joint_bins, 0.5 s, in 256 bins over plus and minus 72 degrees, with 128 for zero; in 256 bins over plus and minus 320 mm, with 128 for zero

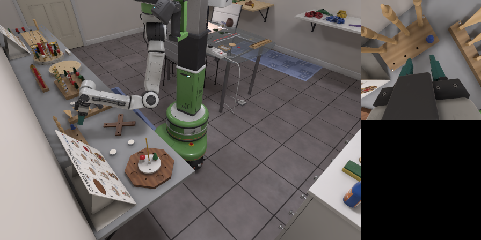R joints -31 32 72 101 -29 -84 -7, 763 -251 881, 31 -28 -91, -66 -75 1, 46. Torso joints 515. Base. Camera 1267 751 1718, -64 -39 -66, -53 85 1

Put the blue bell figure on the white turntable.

147 133 122 111 124 137 133 125 128 128 128 128
